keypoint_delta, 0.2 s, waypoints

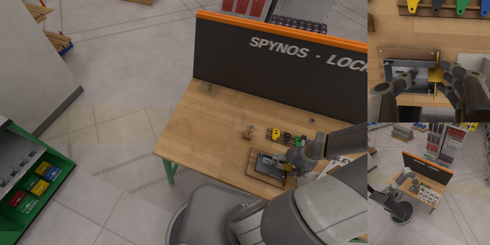R 490 816 274, 2 100 9, 92 2 -39, 66, tips 0 -43 176, 30 33 177, 0 46 179, -30 32 177. Base. Head 17 58. Camera 1736, 0 84 54, 100 0 0

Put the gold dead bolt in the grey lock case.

R500499500514501494486501505t500507499i500500500m500489499r500501500
